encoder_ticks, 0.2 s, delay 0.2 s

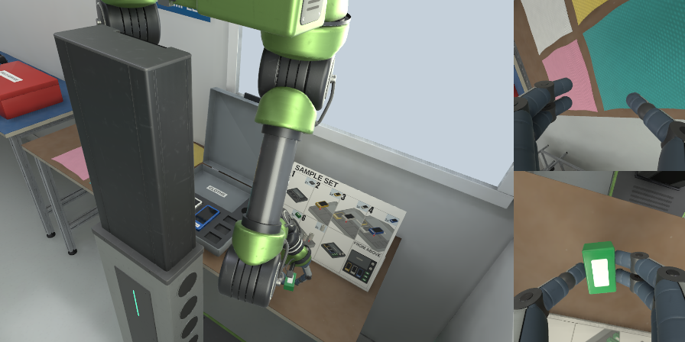R joints -17 -39 108 -42 -73 -78, 197 -259 70, -1 -1 -100, -33 94 0, 26, tips 0 -21 144, 12 22 146, -12 22 146. L joints 64 -13 112 1 -103 -2, 246 549 185, 29 51 -81, -37 -72 -58, 60, tips 0 39 146, 12 -38 147, -12 -38 147. Torso joints 824. Base. Camera -472 -476 982, 70 40 -59, 55 -83 9
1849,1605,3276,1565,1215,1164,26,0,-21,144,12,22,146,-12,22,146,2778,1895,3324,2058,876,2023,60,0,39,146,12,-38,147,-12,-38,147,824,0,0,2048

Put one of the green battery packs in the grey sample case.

1567,1641,3290,1590,1118,1203,11,0,0,136,12,4,140,-12,4,140,2779,1895,3324,2058,876,2022,60,0,40,146,12,-38,147,-12,-39,147,824,0,0,2048
